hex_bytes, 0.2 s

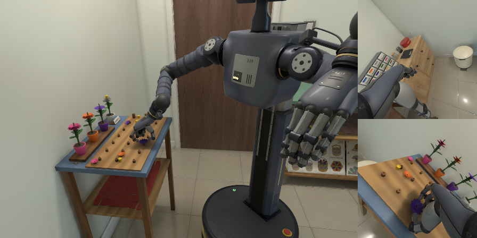R -198 561 949, -2 100 0, -100 -2 -9, 25, tips 17 19 107, 17 74 108, 6 43 68, -10 40 60, -21 41 54. L 224 228 357, 0 100 0, 85 0 53, 96, tips 15 12 123, 21 -106 124, 4 -106 125, -13 -107 122, -28 -104 102. Base. Camera 588, -2 43 90, 100 5 0

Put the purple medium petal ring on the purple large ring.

8018017CB800800800E5680080080080080080080080D7F48018047EF8027FD7EE800800800800800800000800800800800800800800800800800800800800800800800800800
